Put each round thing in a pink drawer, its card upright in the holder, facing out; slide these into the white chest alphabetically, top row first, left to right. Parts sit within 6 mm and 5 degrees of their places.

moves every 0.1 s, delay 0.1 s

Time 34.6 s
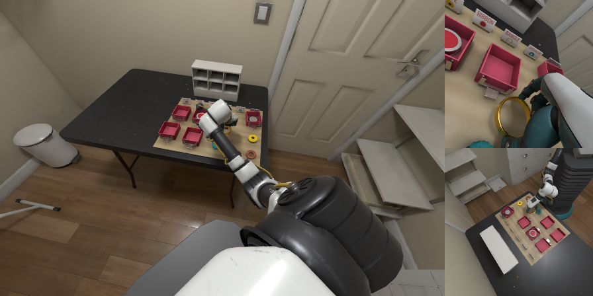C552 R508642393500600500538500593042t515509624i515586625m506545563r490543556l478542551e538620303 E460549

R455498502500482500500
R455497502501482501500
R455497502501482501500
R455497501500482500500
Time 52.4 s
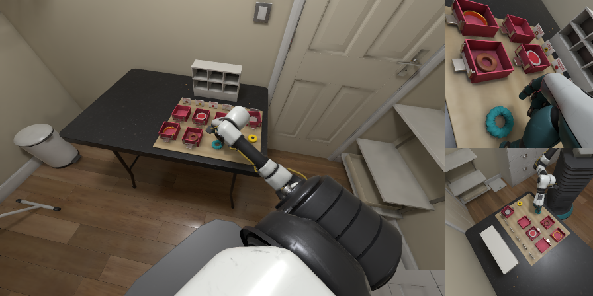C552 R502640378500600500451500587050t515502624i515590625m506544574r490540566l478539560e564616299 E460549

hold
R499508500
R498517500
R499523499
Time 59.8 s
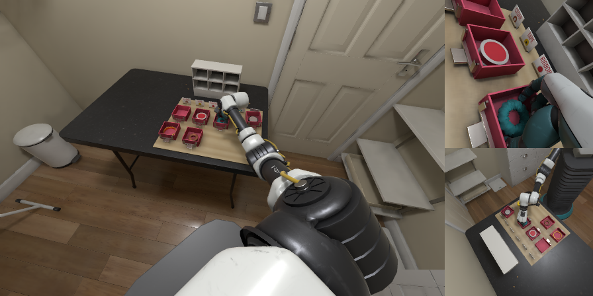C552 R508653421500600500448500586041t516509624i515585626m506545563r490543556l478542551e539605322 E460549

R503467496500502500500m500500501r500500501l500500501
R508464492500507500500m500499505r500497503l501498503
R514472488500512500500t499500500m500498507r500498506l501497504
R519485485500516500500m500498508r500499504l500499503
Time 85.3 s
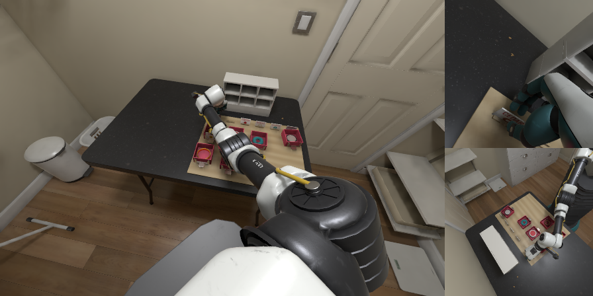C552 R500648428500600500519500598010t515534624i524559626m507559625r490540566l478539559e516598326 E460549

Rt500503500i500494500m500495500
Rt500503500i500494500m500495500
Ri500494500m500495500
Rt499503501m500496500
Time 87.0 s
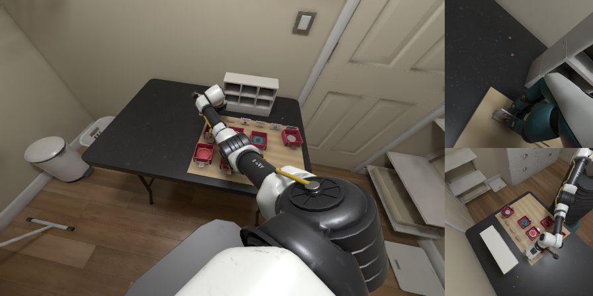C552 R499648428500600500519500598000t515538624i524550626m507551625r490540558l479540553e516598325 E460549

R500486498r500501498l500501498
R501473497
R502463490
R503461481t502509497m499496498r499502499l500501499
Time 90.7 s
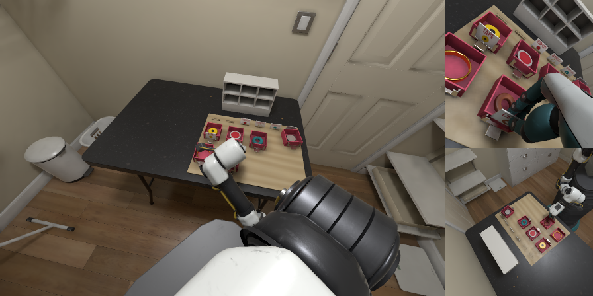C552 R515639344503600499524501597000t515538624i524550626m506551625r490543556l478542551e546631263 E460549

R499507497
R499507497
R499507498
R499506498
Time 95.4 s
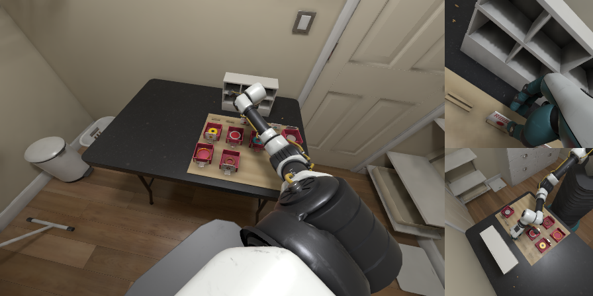C552 R541640420500600500519500598016t515532624i523562625m507563625r490540566l479539559e559603319 E460549

hold
R502507500
R504516501
R503517500
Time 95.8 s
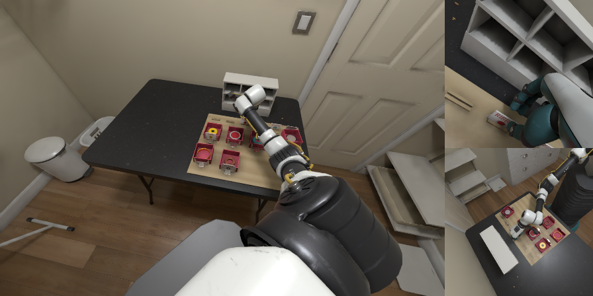C552 R541642420501600500519500598016t515532624i523562625m507563625r490540566l479539559e558603319 E460549

R501513499
R500507498
hold
hold
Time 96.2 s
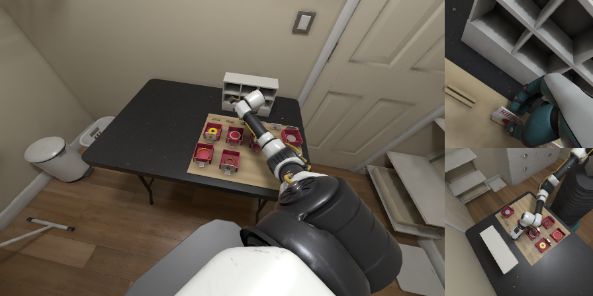C552 R542648421501600500519500598016t515532624i523562625m507563625r490540566l479539559e557605318 E460549

Rt500504500i500495500m500495500
R500498499
Rt500504500i500495500m500495500
Rt500504500i500495500m500495500
Rt500504500i500495500m500495500
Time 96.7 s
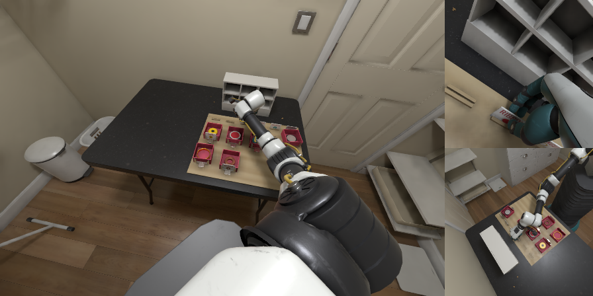C552 R542648421501600500519500598008t515535624i523557625m507558625r490540566l479539559e557605318 E460549

Rt500504500i500494500m500495500
Rt500504500m500495500
Rt500501499i500498499m500499499
Rt500505498i499497498m499498498r500500499l500500499
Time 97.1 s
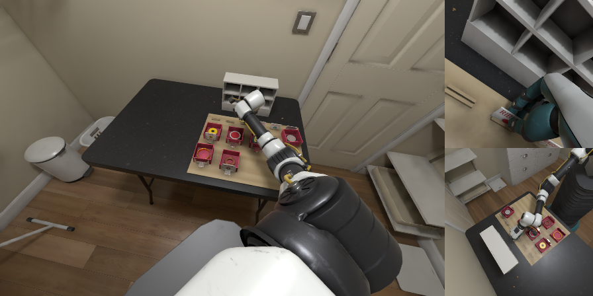C552 R542648421501600500519500598000t515538625i524553626m507553626r490540566l479539559e557605318 E460549

Rt501509497i499496498m499497498r500500497l500500497
Rt501509497l501500497
Rr500500497
Rr500500497l501501498
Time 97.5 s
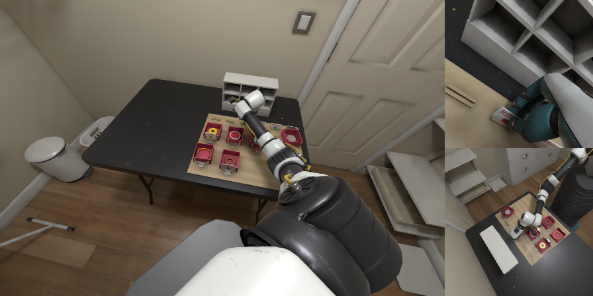C552 R542648421501600500519500598000t515539624i524552625m506553625r490540563l479539556e557605318 E460549

Rl501501498
Rr500500497l500500498
Rr500501497l500500498
hold
R500497498r500501497l500501498
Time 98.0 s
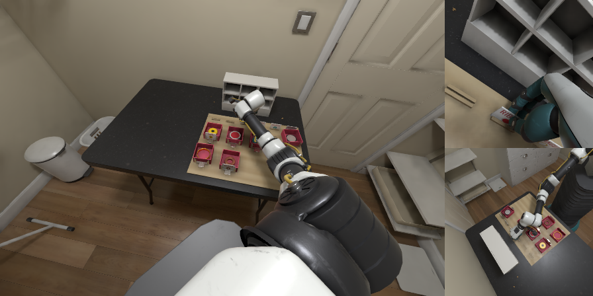C552 R542648421501600500519500598000t515539624i524552625m506553625r490540559l479540553e557605318 E460549

R501497498
hold
Rr500501499l500501499
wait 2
R500487498r499501499
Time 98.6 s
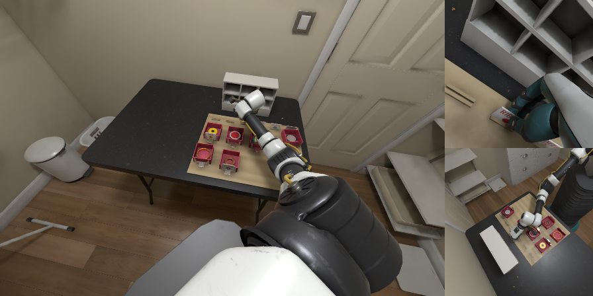C552 R542648420501600500519500598000t515539624i524552625m506553625r490542556l478542551e557605318 E460549

R499477495
R493473483
R488475470
R483481461
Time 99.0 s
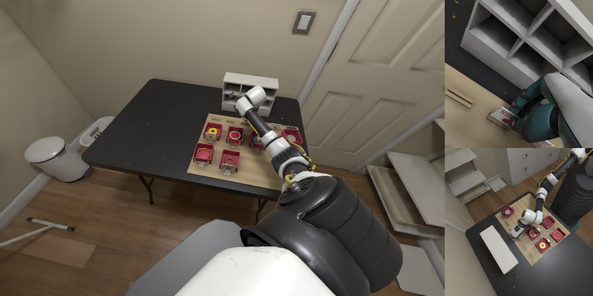C552 R541640417501600500519500598000t515539624i524552625m506553625r490542556l478542551e562604317 E460549

R481488457
R480491456
R479491456
R479491456499499500500
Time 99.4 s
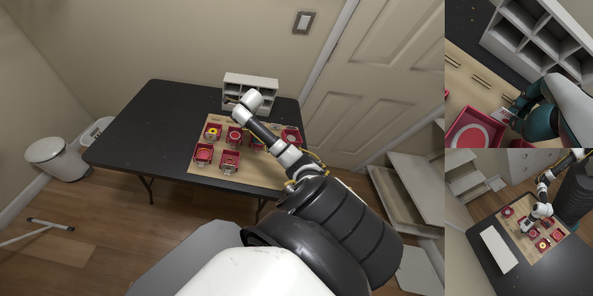C552 R533635400501600501519499598000t515539624i524552625m506553625r489542556l478542551e572605309 E460549

R481492459
R484493466
R488494475
R493497487
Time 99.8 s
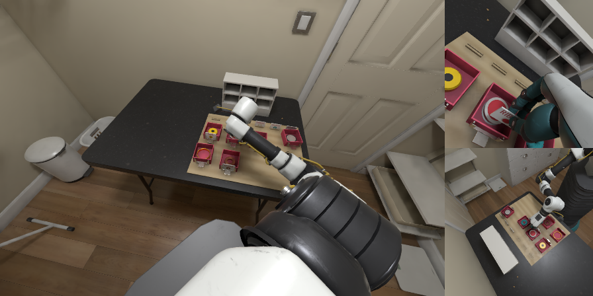C552 R525631384501600501519499598000t515539624i524552625m506553625r489542556l478542551e574608303 E460549

hold
R499499499
hold
R499499499
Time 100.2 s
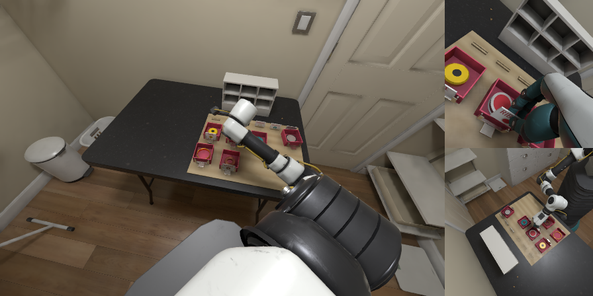C552 R524631380501600500519500598000t515539624i524552625m506553625r489542556l478542551e573610302 E460549

R498506500500501499500
R497513501499501498500
R497513500
R498509500500500499500
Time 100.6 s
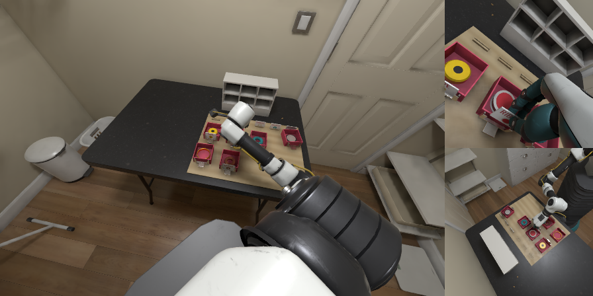C552 R523635381502600499519501598000t515539624i524552625m506553625r489542556l478542551e569613300 E460549

R500505501
R500503502
R500502502
R500502501
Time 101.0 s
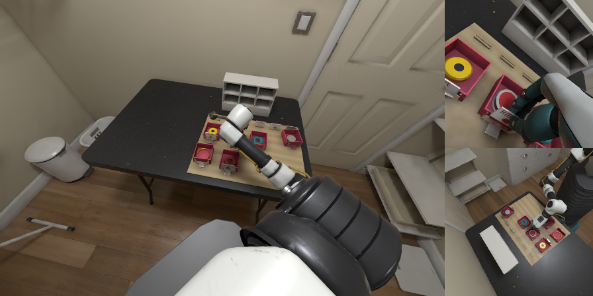C552 R523638382503600499519501598000t515539624i524552625m506553625r489542556l478542551e567615299 E460549

R500502500
R499504498t500507498i498495498r500501500
R499506497
R499508496
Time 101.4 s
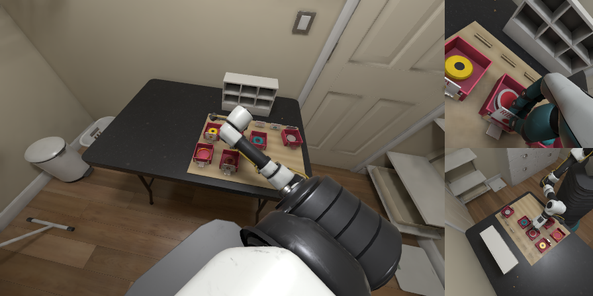C552 R523640382503600499519501598000t515539624i523552625m506553625r490543556l478542551e566616298 E460549

R499508497
R500507497
R500503498
hold
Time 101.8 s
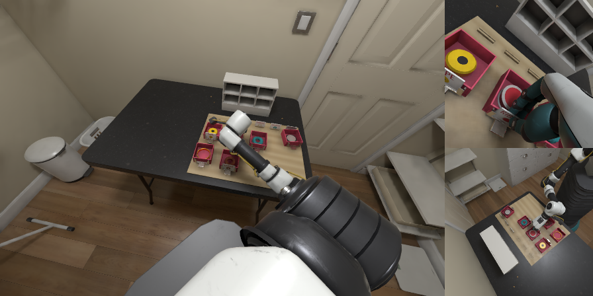C552 R523644381503600499519501598000t515539624i523552625m506552625r490543556l478542551e565617296 E460549

R499498499
hold
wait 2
Rt500504499i500498499m500498499
Rt500501500i500499500m500499500
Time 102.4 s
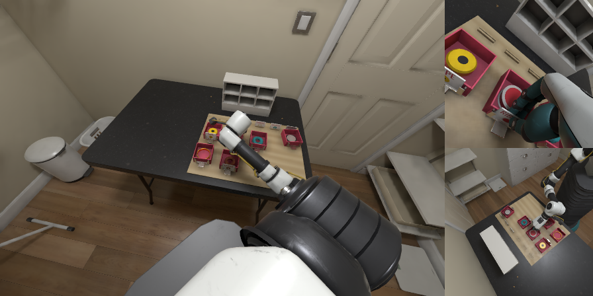C552 R523644381503600499519501598000t515539624i523552625m506552625r490543556l478542551e565617296 E460549

Rt500498500i500502500m500502500
Rt500496500i500504500m500505500
Rt500494500i501510501m500508500r500499502l500499501
Ri500508500r500500504l500500503
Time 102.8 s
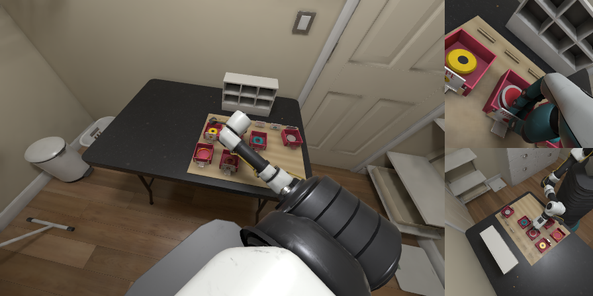C552 R523644381503600499519501598002t515537624i523553625m506554625r490543556l478542551e565617296 E460549

Rt500498500i500505500r500499505l500499503
Rr500499503l501498506
R500493499r500497504
R500484500r500499504l500500503
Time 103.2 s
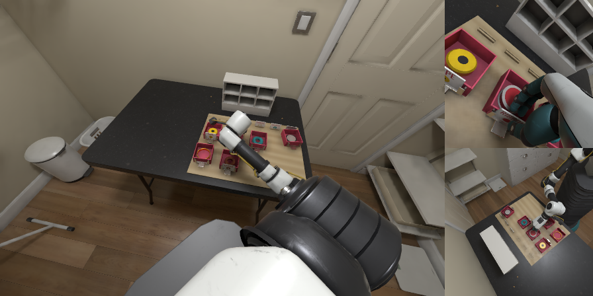C552 R523644381503600499519501598013t515533624i523561625m506561625r490542561l478540555e565617296 E460549

R503479508500501500500r500499504l500500502
R509482521500503501500
R515489532500504501500r500500502
R518497537500505501500l501500501
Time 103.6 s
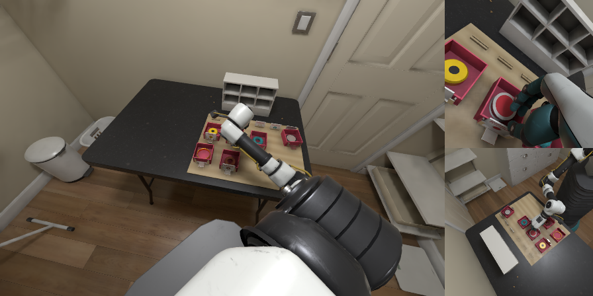C552 R525637386502600499521501598013t515533624i523561625m506561625r490540565l478539559e567613302 E460549

R519502539501505501500
R519504539501505501500
R516503534501504501500
R512501525502503500500
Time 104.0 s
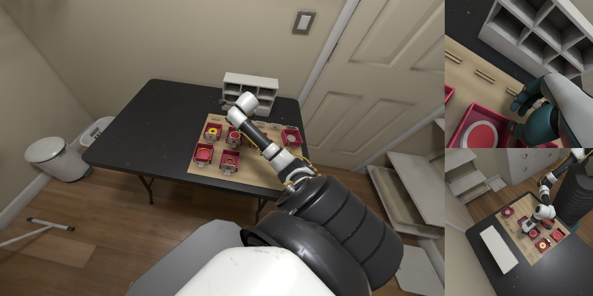C552 R533638402501600498528502596013t515533624i523561625m506561625r490540566l479539560e565608310 E460549

R508500515502502500500
hold
hold
hold
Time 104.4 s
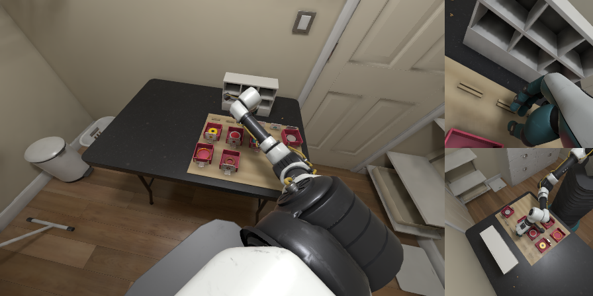C552 R537639410500600499531501595013t515533624i523561625m506561625r490540566l479539560e562607314 E460549

B499499500
B497497501
R500499499 B493493502
B488489504
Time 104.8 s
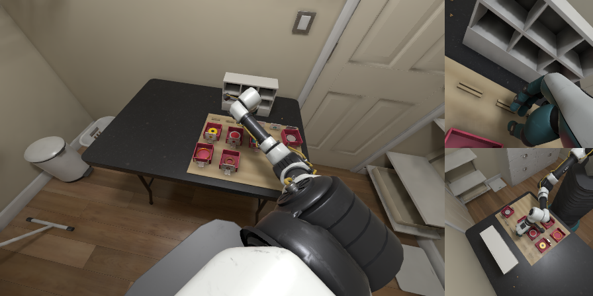C552 R537639410500600500531500595013t515533624i523561625m506561625r490540566l479539560e563607313 E460549

R502498499 B484486505
B481482505
B478479506
B476477507
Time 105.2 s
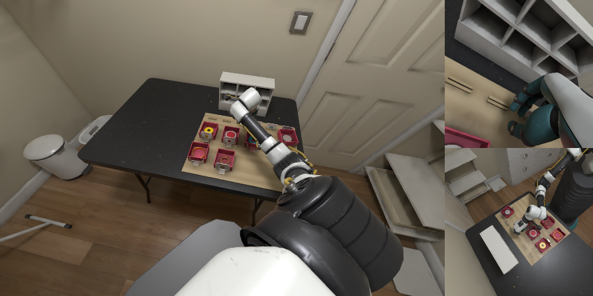C552 R538639410500600500531500595013t515533624i523561625m506561625r490540566l479539560e563607314 E460549

B473474508
B470471509
B469470510
B468469510
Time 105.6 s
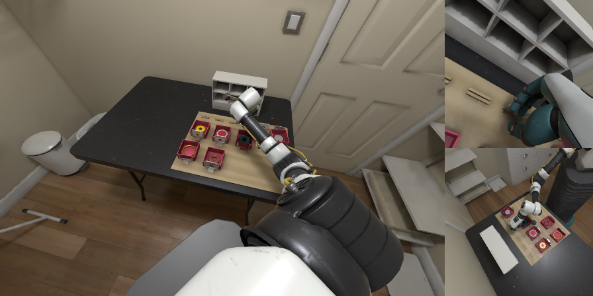C552 R537639410500600500532500595013t515533624i523561625m506561625r490540566l479539560e562607313 E460549

B467469510
B466468510
B465467510
B466468510
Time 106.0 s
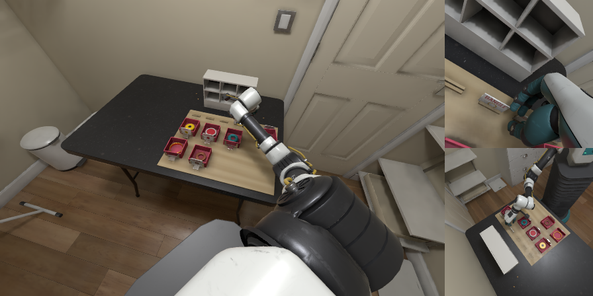C552 R537639410500600500532500595013t515533624i523561625m506561625r490540566l479539560e562607314 E460549

B467469510
B468470509
B470471509
B473473508
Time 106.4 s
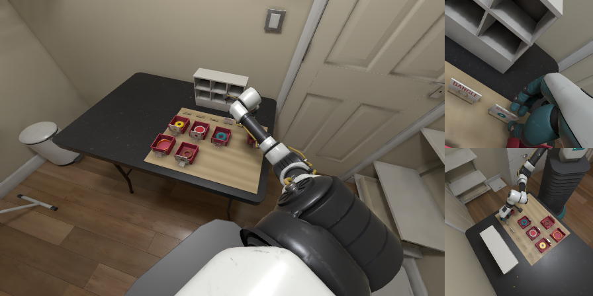C552 R537639410500600500531500595013t515533624i523561625m506561625r490540566l479539560e561607314 E460549

B474475508
B477478507
B480481506
B484485505
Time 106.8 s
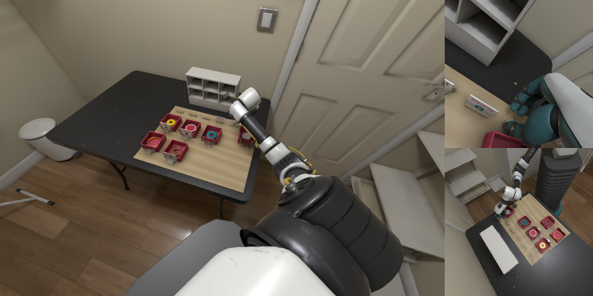C552 R537639410500600500531500595013t515533624i523561625m506561625r490540566l479539560e561607314 E460549

B487488504
B491492503
B495495501
hold
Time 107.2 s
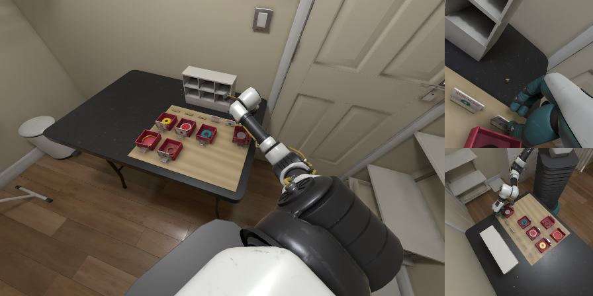C552 R537639410500600500531500595013t515533624i523561625m506561625r490540566l479539560e561607314 E460549

hold
hold
hold
hold
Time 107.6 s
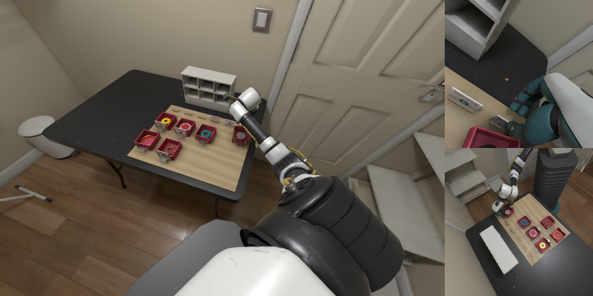C552 R537639410500600500531500595013t515533624i523561625m506561625r490540566l479539560e562607313 E460549

R502508500
R503518500
R502519499
R501513499t500505500i501495500m500495500
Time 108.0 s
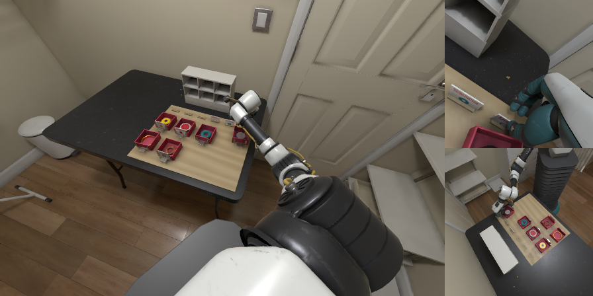C552 R538644411500600500531500595013t515533624i523561625m506561625r490540566l479539560e561608313 E460549

R500505498
R499500497t500505500i500495500m500495500
R499498497t500505500i500494500m500495500
R499498497t500504500i500495500m500495500
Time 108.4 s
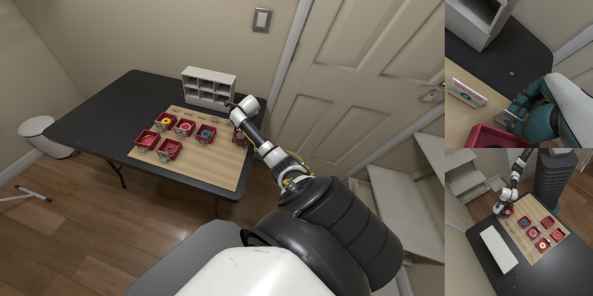C552 R538648410500600500531500595004t515537624i524556626m506556625r490540566l479539560e560609312 E460549

Rt500505500i500495500m500495500
Rt501503499i499498499m500499499
Rt501508497i499497498m500498498r500500498l500500498
Rt501510496i499497498m500497497r500500497
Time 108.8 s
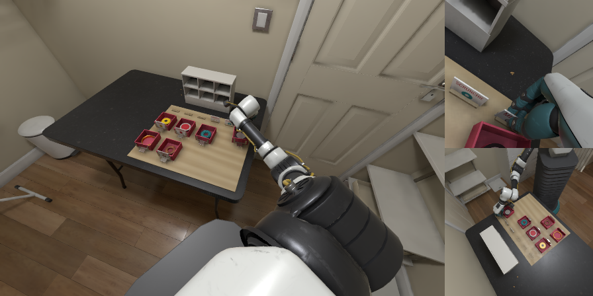C552 R538648410500600500531500595000t515539625i524553626m506553626r490540566l479539560e560609312 E460549

Rt501510496i499495498m500495497l501500497
Rt501509497r500500497
R500496499m499495498r500500497l501501498
R500488499l500500498
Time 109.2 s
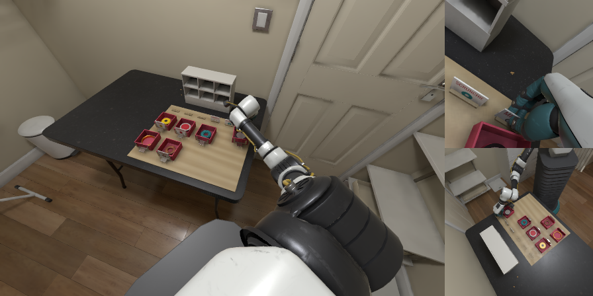C552 R538648410500600500531500595000t515540624i524553626m507553625r490540563l479539557e560609311 E460549

R499478497r500500497l500500498
R497470490500499500500
R495468481500498500500r500501497l500501498
R492476469500495500500
